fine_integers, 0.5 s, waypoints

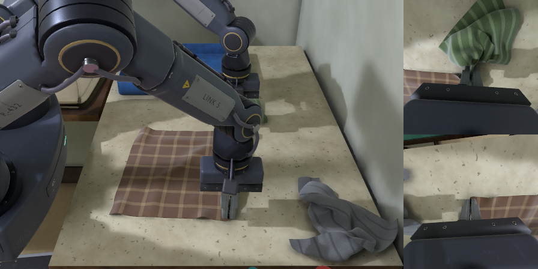R 514 -156 15, -1 1 -100, -99 13 1, 3. L 578 149 22, 0 0 -100, 99 -13 0, 5. Base. Camera 398 -712 611, 9 80 -59, 99 -11 0
51442,-15559,1506,-20777,23564,176,307,57845,14879,2222,23545,20755,33,501,0,0,0

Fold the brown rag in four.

51432,-15635,1494,-20787,23580,161,574,57965,16305,2222,23553,20767,61,0,0,1,0
